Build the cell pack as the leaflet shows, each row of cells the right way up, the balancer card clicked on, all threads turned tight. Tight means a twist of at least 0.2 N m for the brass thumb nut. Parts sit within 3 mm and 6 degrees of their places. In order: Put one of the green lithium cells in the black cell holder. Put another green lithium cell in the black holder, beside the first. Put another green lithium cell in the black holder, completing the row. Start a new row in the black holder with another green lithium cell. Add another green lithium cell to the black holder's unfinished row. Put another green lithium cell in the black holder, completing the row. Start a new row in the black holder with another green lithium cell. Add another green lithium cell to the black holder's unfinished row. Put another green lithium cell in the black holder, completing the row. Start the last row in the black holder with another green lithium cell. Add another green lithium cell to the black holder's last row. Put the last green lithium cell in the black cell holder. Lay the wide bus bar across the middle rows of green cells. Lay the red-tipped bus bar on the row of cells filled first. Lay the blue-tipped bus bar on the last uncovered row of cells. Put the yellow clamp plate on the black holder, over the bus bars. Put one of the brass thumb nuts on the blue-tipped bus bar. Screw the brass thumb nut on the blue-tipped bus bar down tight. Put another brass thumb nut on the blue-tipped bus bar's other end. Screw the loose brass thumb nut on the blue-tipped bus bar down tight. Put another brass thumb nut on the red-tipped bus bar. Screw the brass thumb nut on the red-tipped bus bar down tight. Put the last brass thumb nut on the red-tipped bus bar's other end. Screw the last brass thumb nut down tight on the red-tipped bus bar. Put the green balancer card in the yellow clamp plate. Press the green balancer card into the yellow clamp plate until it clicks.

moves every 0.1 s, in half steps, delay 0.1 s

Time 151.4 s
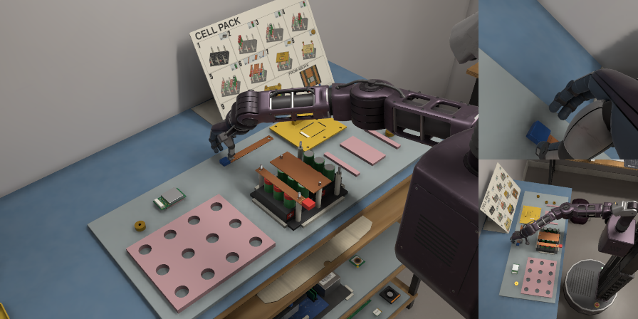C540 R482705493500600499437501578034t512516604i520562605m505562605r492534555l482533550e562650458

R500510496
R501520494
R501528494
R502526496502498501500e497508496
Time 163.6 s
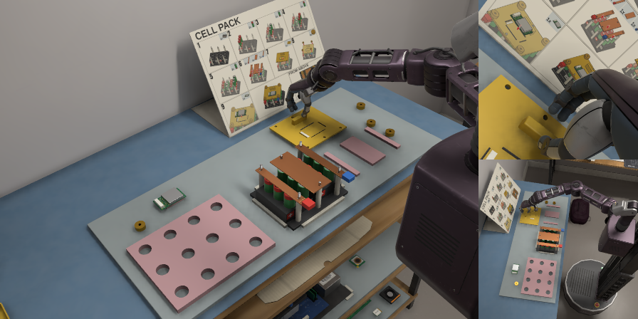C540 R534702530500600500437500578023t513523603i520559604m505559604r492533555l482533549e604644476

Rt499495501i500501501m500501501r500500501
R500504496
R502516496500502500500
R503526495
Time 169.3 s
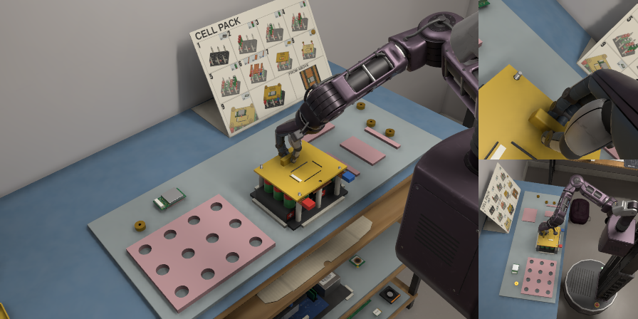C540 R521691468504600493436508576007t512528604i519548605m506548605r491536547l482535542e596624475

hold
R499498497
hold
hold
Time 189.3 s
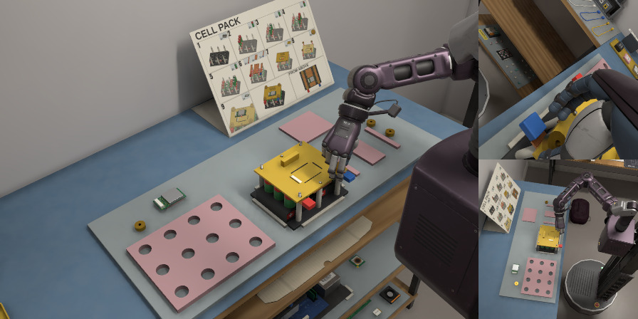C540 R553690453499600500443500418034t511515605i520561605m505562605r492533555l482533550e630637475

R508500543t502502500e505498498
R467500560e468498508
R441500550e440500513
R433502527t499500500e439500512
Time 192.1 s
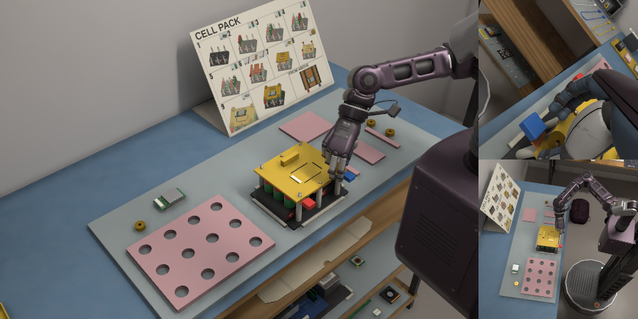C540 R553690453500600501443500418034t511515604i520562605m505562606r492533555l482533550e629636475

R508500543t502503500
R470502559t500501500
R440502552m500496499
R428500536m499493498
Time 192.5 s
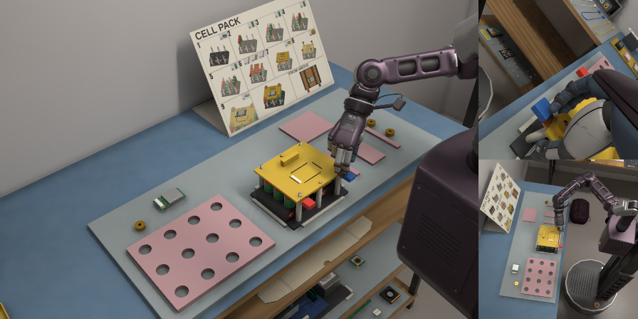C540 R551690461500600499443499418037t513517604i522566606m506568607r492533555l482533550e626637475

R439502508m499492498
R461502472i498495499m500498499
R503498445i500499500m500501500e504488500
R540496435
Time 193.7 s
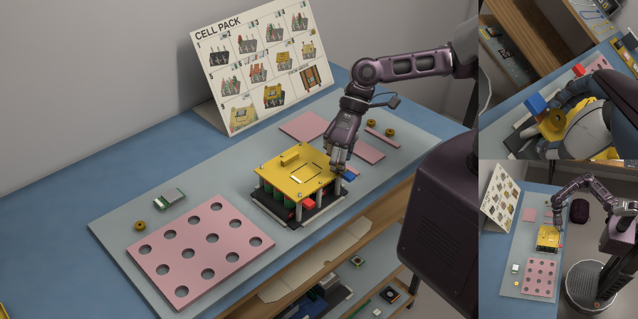C540 R548690463500600500443500418036t513517604i522568606m506564605r492533555l482533550e623637476

R456502481i497492499e463496505
R493500451i499498500m500499500
R531496439i500501500
R560498444
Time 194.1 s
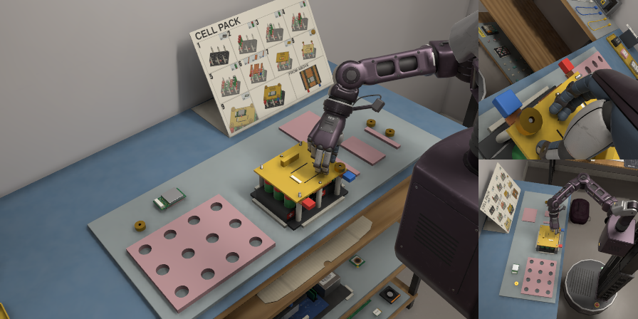C540 R545690457500600500443500418032t510516604i519561605m505561605r492533555l482533550e621636476

R569500469i501501500
R566500495t510506500m500501500
R530498528t505505500
R490500552t501501500
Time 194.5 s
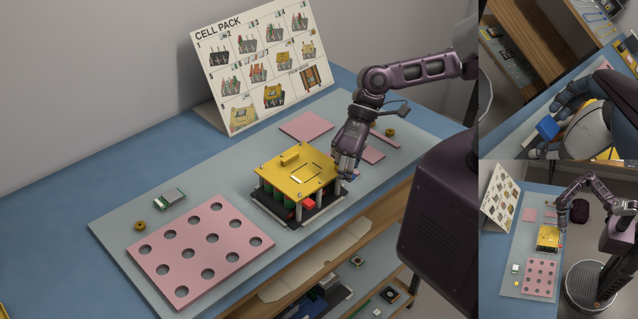C540 R556690455499600500443500418034t513517604i520563605m505563605r492533555l482533550e632637474

R453502557e452498513
R433502552i499494500m500496500
R432500524i499494500m499492499
R442500489i498491499
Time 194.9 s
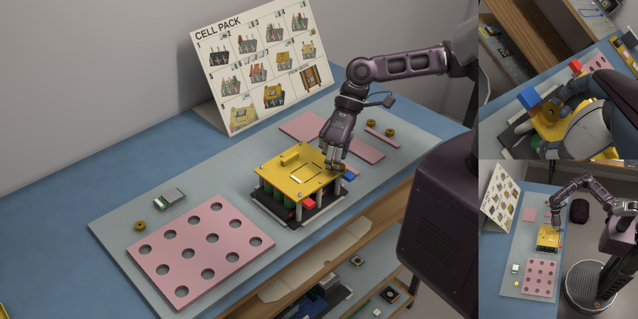C540 R546690464500600500443500418033t513517604i520564606m506562605r492533555l482533550e621637476

R479500455i499497500m500499500
R520498438m500501500
R555498446i500502500e554490493
R570500459
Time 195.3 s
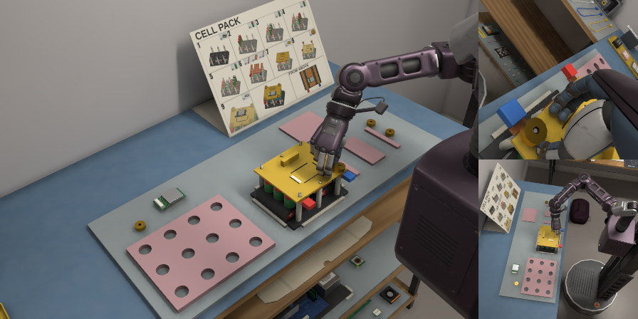C540 R545690456500600501443500418034t508514604i520561606m506561605r492533555l482533550e620637476

R564500487t508506501
R541498520t505506500
R501498548t501502500
R463500560
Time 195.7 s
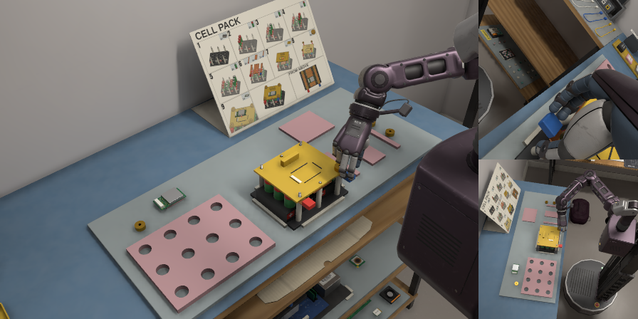C540 R555690457499600500443500418036t513517605i520567606m506565606r492533555l482533550e631636474

R437502552i500495500
R429502534i500494500m499494499e429498514
R443502501i498492500m499493499
R469500465t500499500m500499500
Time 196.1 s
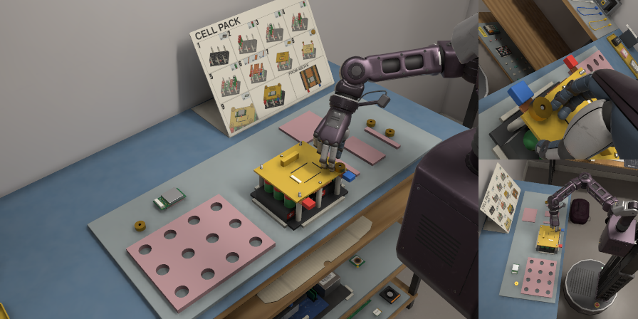C540 R544691464500600500443500418031t513517604i520562606m506560605r492533555l482533550e619637476

R509498441i499500500
R545498438i500501500
R567500457i500502500
R571500479
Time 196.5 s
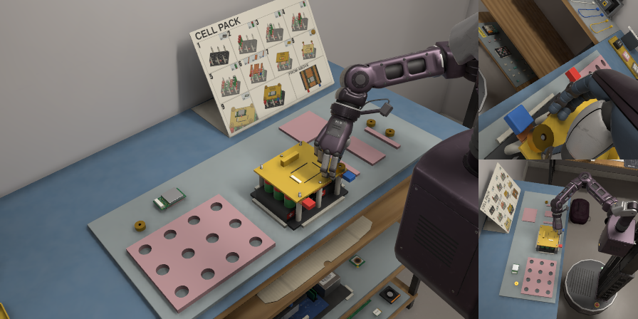C540 R549691455500600501443500418037t502512604i519561606m506561605r492533555l482533550e625636476

R537498504498500499500t513506501e531496494
R481500531t504503500
R454502534t500501500
hold
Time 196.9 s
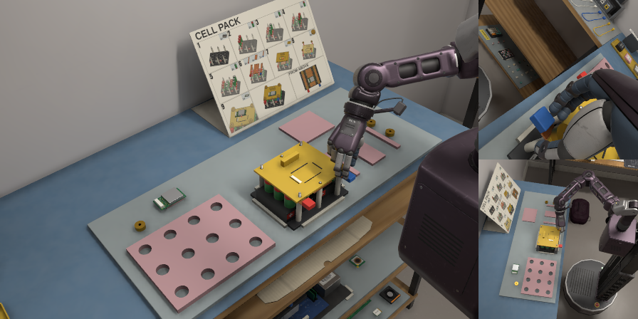C540 R550691458500600500443500418032t514517605i520562606m506562605r492533555l482533550e626636475

hold
hold
hold
hold
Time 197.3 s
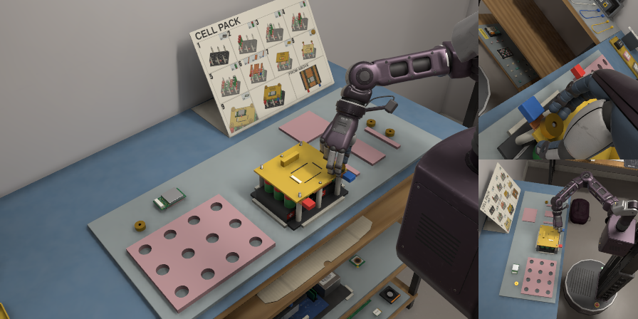C540 R549691459500600500443500418032t513517605i520562606m506562605r492533555l482533550e625636476

R496500498
R496500498
R498500499
hold
hold
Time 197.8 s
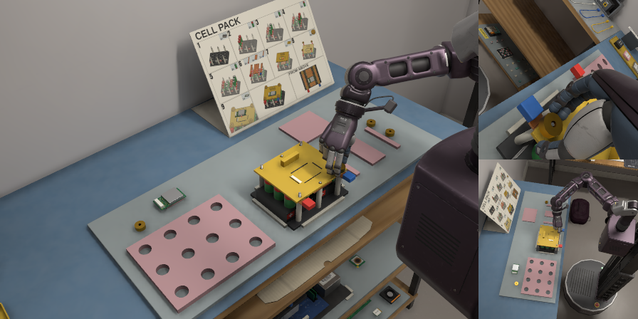C540 R549691459500600500443500418032t513517605i520562606m506562605r492533555l482533550e625636476

R500498496500498500500t500502500i500497500m500498500
R501498494500496500500t500512500i500487500m500488500
R501498494
Rt500504499i500497499m500498499
Rt501512496i499494497m499496497r500501499l500500499
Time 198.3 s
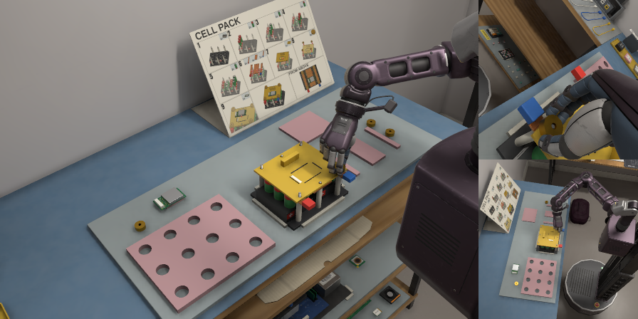C540 R549691458500600500444500417019t512523605i520554606m506554606r492533555l482533550e625636476

Rt503525489i498488494m499491494r500500497l500500498
R501498498500502500500t504531486i498484494m499486494l501500498
R499498497500504500500l501500498
R500498496500508500500i498482493m499486494r500500498l501500498
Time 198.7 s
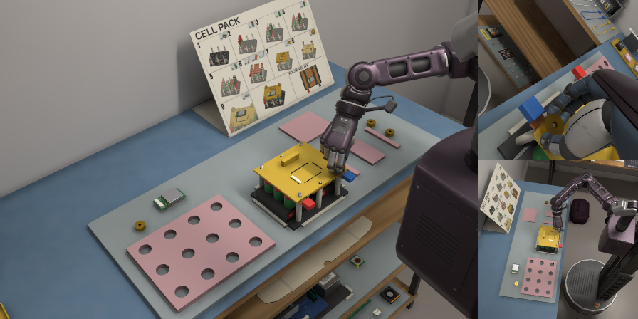C540 R549691459500600500443500418016t512526604i520555605m505554604r492533553l483533548e625636476

R500498496500514500500r500500498
R500498496500522500500t504529486r500500498l500500498
R497498496502528501500t506529486i496483494r500500498l500500498
R498498495502534501500t506526488i496485495m501488495r500500498
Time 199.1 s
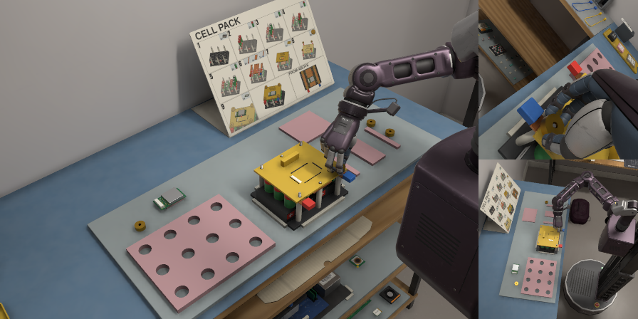C540 R549691458500600500433500426015t510526604i522553605m503553604r492533550l483533545e628636475

R497496496500538500500t507525489i496486495m501489495r500501498l500501498e524486493
R499498497500540500500t508527488i497485495m501488495
R499498497500542500500t509530486i497484494m500487494
R499498497500542500500t510530486r499501499l500501499
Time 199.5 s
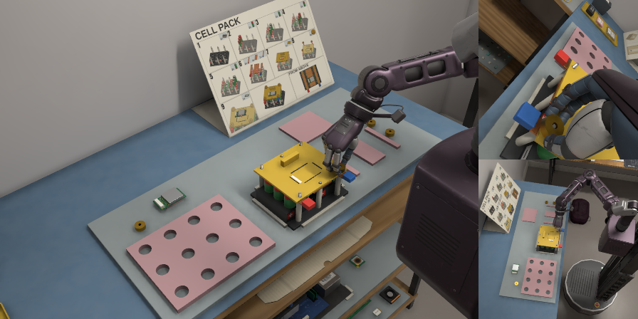C540 R549691458500600500418500443015t508526603i521553605m505554604r492534549l482534544e631634474

R499498497500542500500t511530486m499486494
R499498497501542498500t513530486m499485493
R499498497500542500500
R499498497500542500500t514530485r500501499l500501500e509486496
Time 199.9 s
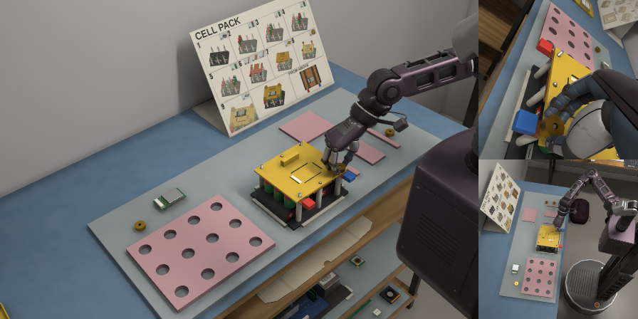C540 R549691458500600500404500471014t507526603i522551605m505554605r491535548l482534543e635632473

R499498497500542500500
R497498496500542500500t515530485
R499498497500540500500
R499498497500528500500t517531485i495485493r500501500
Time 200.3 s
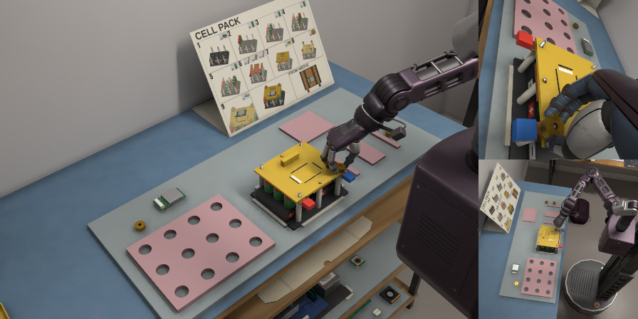C540 R549691458500600500400500497014t506526603i522551605m505554605r491536547l482535543e636631473

hold
hold
Rt518531484
hold
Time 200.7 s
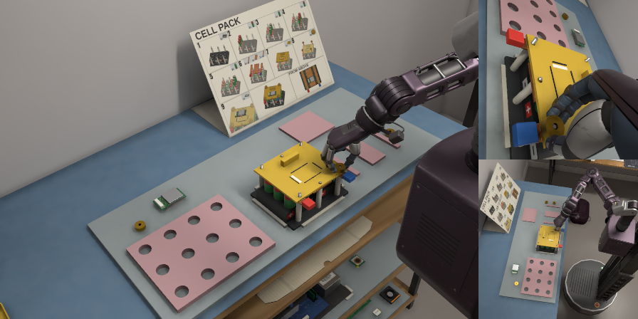C540 R549691458500600500400500502015t506526603i519553605m505554605r492536547l482535543e636632473

hold
Rt519532484i498484494
R499496497
hold
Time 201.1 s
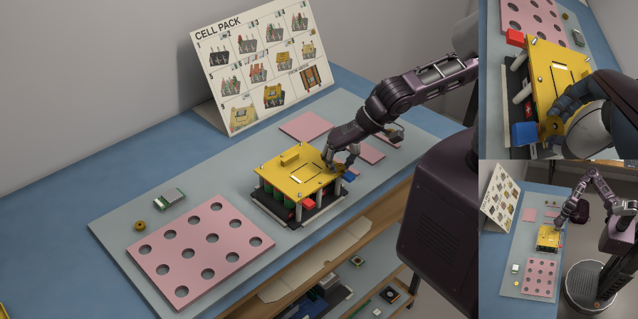C540 R549691458500600500400500502015t508526603i519553605m505554605r492536547l482535543e636632473

R500496496
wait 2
Rt511517494i499491497m500492497
Rt499500500i500499500m500499500
Rt500498500i500502500m500502500
Rt501496500i499505500m500504500
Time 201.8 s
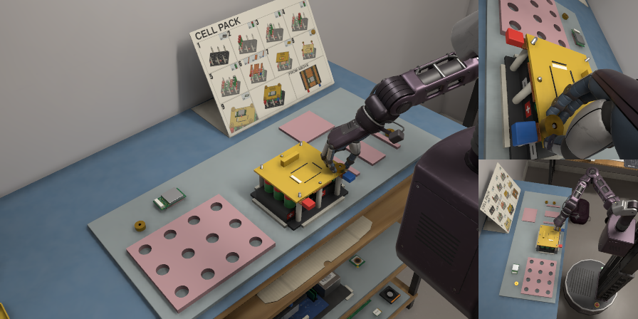C540 R549691458500600500400500502016t507525604i520553605m506555605r492536547l482535543e636632473

Rt503490500i500510500m500509500r500500501l500500501
Rt505490500i500510500m500510500r500498505l500498504
Rt504493501i500505500m500505500r500499503l500499503
Rt503498501i500501500m499500500r500498505l501498505
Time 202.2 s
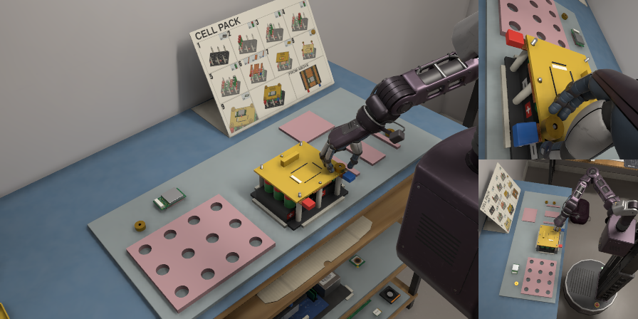C540 R550690458500600500400500503036t510515604i520564605m506565605r492535550l482534545e636632473

R500490500500502500500t501501501m500498500r500499504
R500474500t501502500
R508464511500506500500
R523468529501512498500r500500501l500500501
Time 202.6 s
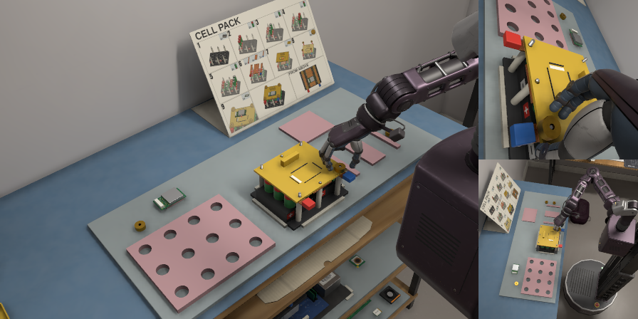C540 R550687458500600500400500504035t512515605i520563605m505563605r492534554l482533549e637630472

R542482552501522498500r500500501
R558500570500532500500
R561516576500538500500
R560522574500540500500
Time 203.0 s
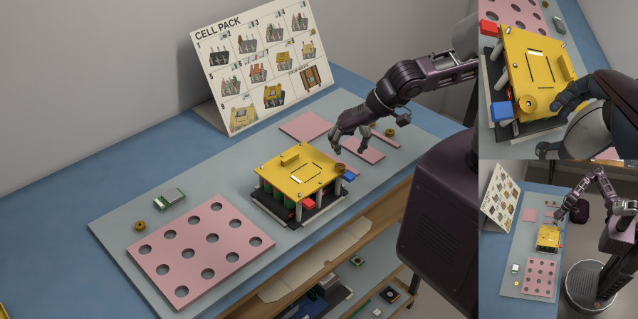C540 R557684467500600500401500517035t512516604i520563605m505563605r492534555l482533550e645630468

R554524568501540498500
R550526566501542498500e535508478
R550526563501542498500
R550524563503542499500
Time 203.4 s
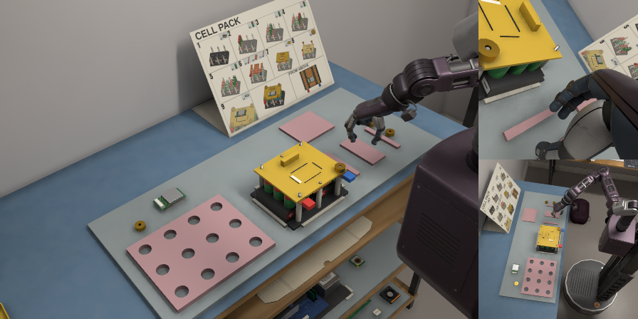C540 R568689481500600499410501543035t512516604i520563605m505563605r492534555l482533550e654633464

R550526563503542499500
R550526563500540500500
R550528566500540500500
R555530571501542498500
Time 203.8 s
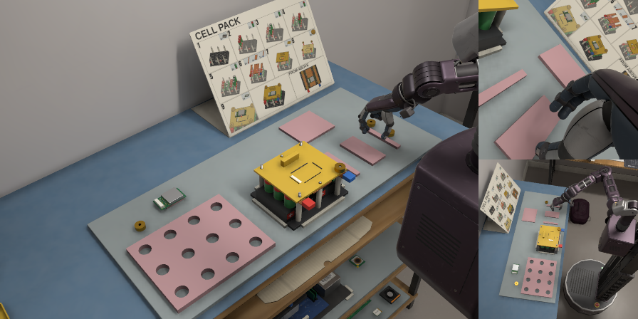C540 R579695496500600499427501569035t512516604i520563605m505563605r492534555l482533550e659636460

R557532572503540499500
R557532572503536499500
R547532560500526500500
R534528546500518500500
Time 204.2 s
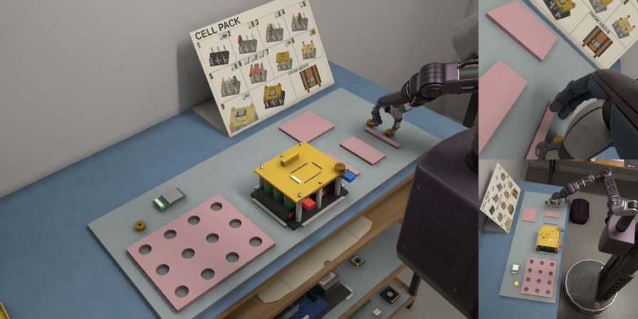C540 R590702510500600500447500585035t512516604i520563605m505563605r492534555l482533550e659638460

R520518527501510498500e494498506
R509508509
hold
hold
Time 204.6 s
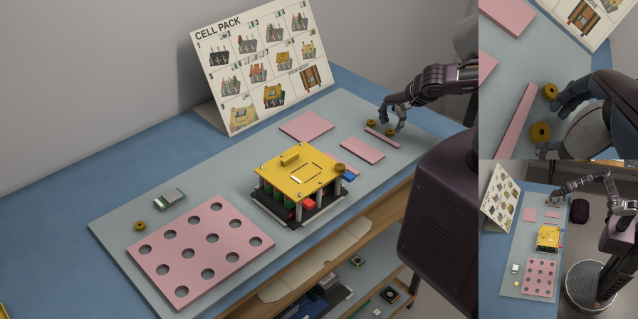C540 R594705515501600500452501588035t512516604i520563605m505563605r492534555l482533550e659637461

R499510497502500501500
R499524497501498503500
R497530496
R499528497
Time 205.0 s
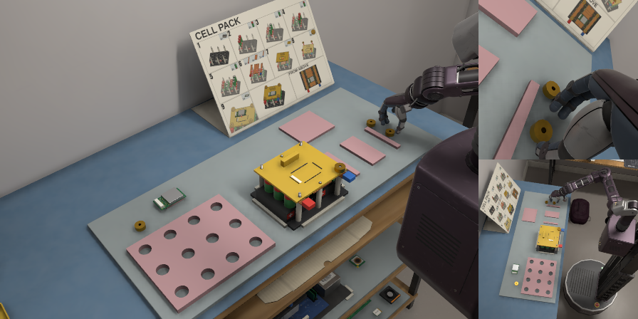C540 R594708515500600500452500588035t512516604i520563605m505563605r492534555l482533550e658639461

R499518497
hold
hold
hold
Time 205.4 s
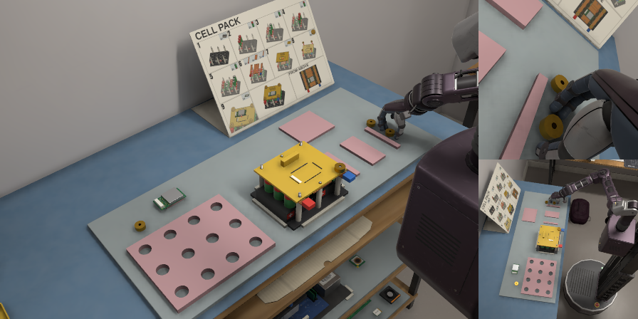C540 R594711515500600500452500587035t512516604i520563605m505563605r492534555l482533550e658639461

Rt500511500i500488500m500488500
Rt500512500
Rt500512500i500487500m500488500
Rt500501499i500499499m500500499
Rt501506498i499498498m500499498r500500499l500500499
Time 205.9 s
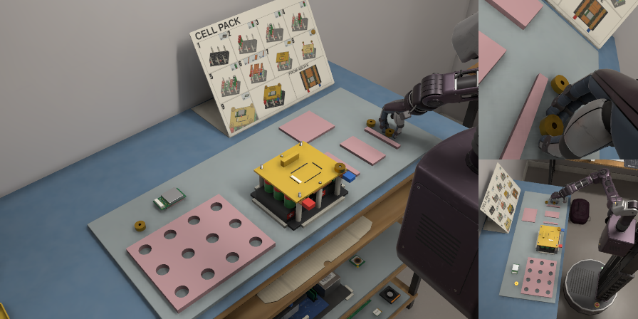C540 R594711515500600500452500587019t512523605i520554606m506554606r492534555l482533550e658639461

Rt502511496i499497498m499497497r500500497l501500498
R497490496
R494474494500498500500t501511497i499493498m500494498l501500498
R475460487500492500500r500500498l500500498
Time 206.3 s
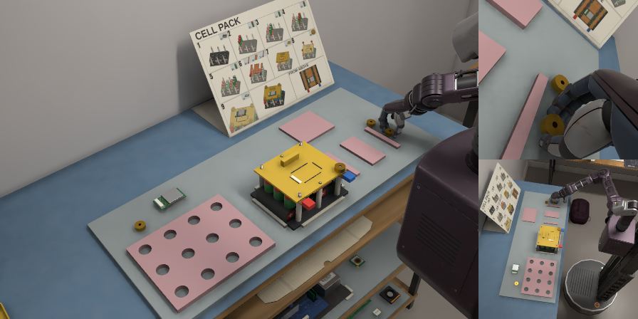C540 R594710514500600500452500587018t513524604i520555605m505555605r492534553l483533548e658639461

R450452475500484500500r500500498
R424452463500474500500r500500498l500500498
R409454455500468500500t500507498i499495499m499497499r500500498
R405462453500464500500r500500498l500501498
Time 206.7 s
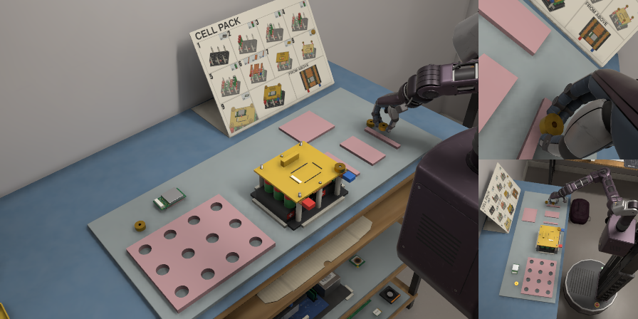C540 R584701509500600500441500581018t513524604i520555605m506554605r492534551l482533546e655637463

R407466454500462500500r500501498
R410470456500460500500i500495499
R413470455500460500500e447474526
R413472455500460500500
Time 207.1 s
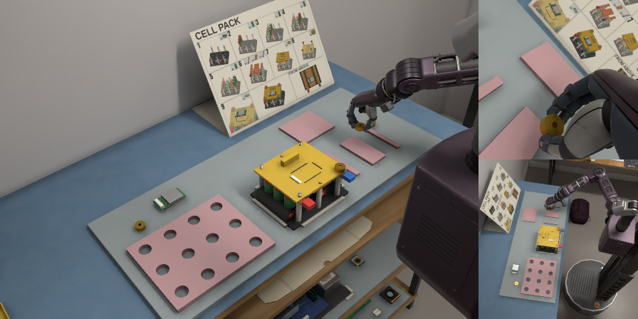C540 R566695501500600500422500563018t513524604i520555605m505554605r492534549l482534544e646634469

R411470454500460500500r500501499l500501499
R409470453500460500500
R405470453500460500500
R405472453500462500500e421482520
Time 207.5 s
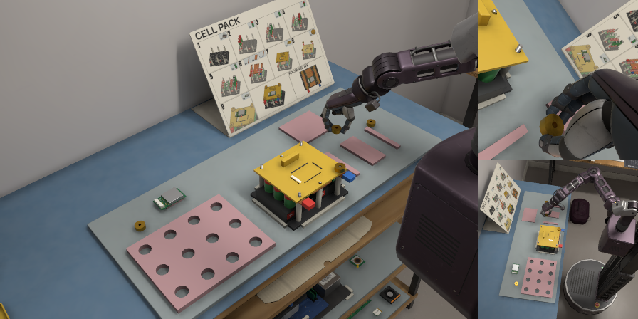C540 R549689492500600500408500540018t513524604i520555605m505554605r492535548l482535543e633630474

R409474453499470502500e428482515
R426480460499478502500e435486510
R444490469501486503500t500508498r499501499l500500499
R467498482502492501500
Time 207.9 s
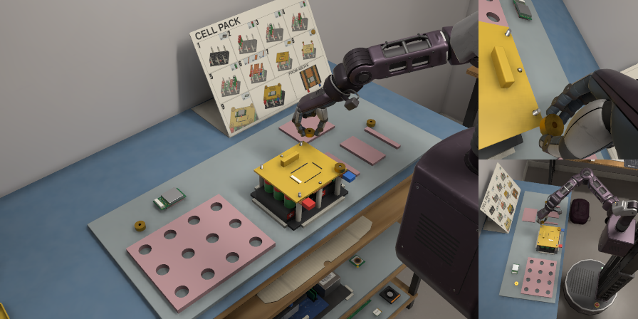C540 R532685484500600499402500522018t513524604i520555605m505554605r492535548l482535543e619627476

R485500490
R496498495500498500500
hold
hold
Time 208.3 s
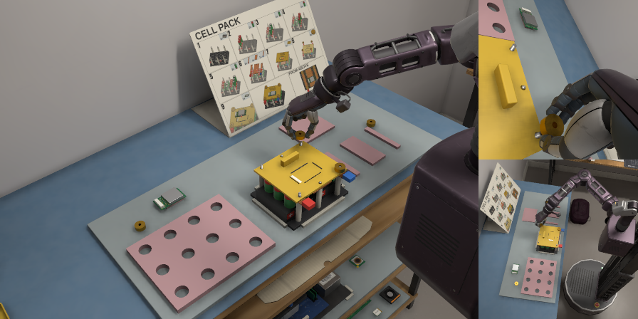C540 R529685482500600500402500519018t512524604i520555605m505554605r491536547l481535542e618627476

R501500498
R501504498497502501500
R504508497495502502500
R504510497495502502500
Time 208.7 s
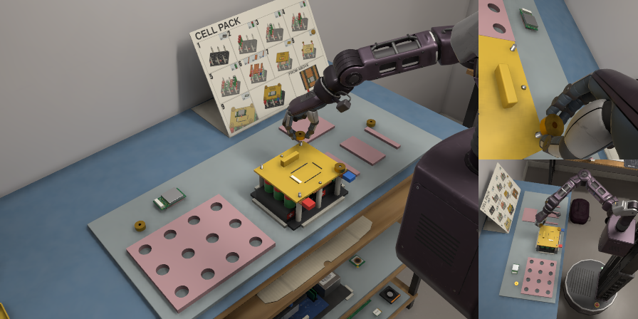C540 R529686483499600498402499519018t512524604i520555605m505554605r491536547l481535542e618628476

R503512499
R501512498
R499512497
R499510497
